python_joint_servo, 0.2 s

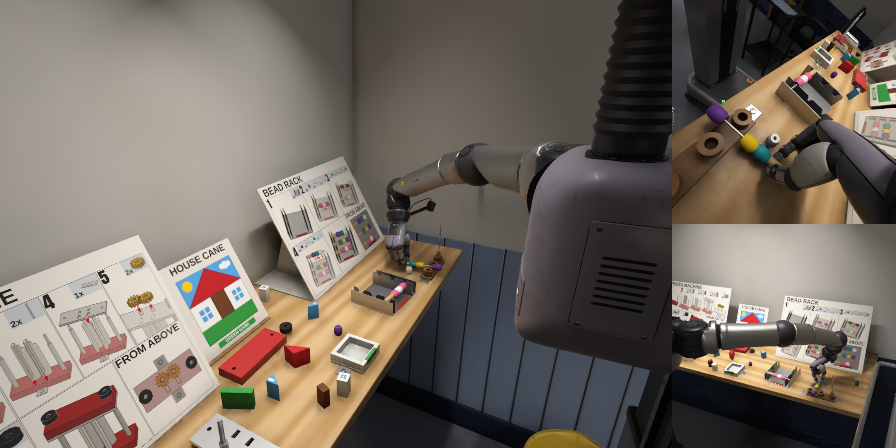R joints 84 60 50 37 146 84 64, 395 -487 21, -24 -17 -96, 9 97 -20, 1, tips 12 28 104, 13 46 106, 5 37 54, -8 34 49. Torso joints 791. Base. Camera 148 480 522, 40 -84 -36, -91 -42 -2
arm.servo_j([1.471, 1.055, 0.865, 0.652, 2.541, 1.458, 1.110])
arm.gripper.move(0.001)
arm.move_thumb(0.012, 0.028, 0.104)
arm.move_index(0.013, 0.046, 0.106)
arm.move_middle(0.005, 0.037, 0.054)
arm.move_ring(-0.008, 0.034, 0.049)
torso.move(0.791)
base.move(0.000, 0.000, 0.000)

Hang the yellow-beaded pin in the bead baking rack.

arm.servo_j([1.468, 1.005, 0.841, 0.601, 2.521, 1.502, 1.166])
arm.gripper.move(0.000)
arm.move_thumb(0.014, 0.040, 0.101)
arm.move_index(0.015, 0.034, 0.101)
arm.move_middle(0.005, 0.037, 0.053)
arm.move_ring(-0.008, 0.034, 0.048)
